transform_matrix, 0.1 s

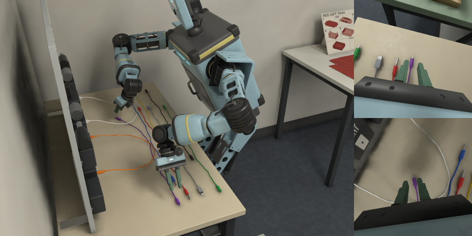R 472 -151 70, 33 -47 -82, -82 -57 -1, 24. L 398 510 71, 1 57 -82, 100 -1 0, 24. Base. Camera 720 1458 1007, -28 -80 -53, -94 35 -3
right matrix: 0.459 -0.824 0.332 0.472 -0.678 -0.567 -0.468 -0.151 0.574 -0.010 -0.819 0.070; gripper: 0.024
left matrix: 0.004 1.000 0.007 0.398 0.823 -0.007 0.569 0.510 0.569 0.003 -0.823 0.071; gripper: 0.024
base: 0.000 0.000 0.000

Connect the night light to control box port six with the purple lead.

right matrix: 0.460 -0.823 0.332 0.474 -0.677 -0.568 -0.468 -0.154 0.574 -0.010 -0.819 0.060
left matrix: 0.005 1.000 0.008 0.398 0.822 -0.008 0.569 0.513 0.569 0.004 -0.822 0.061
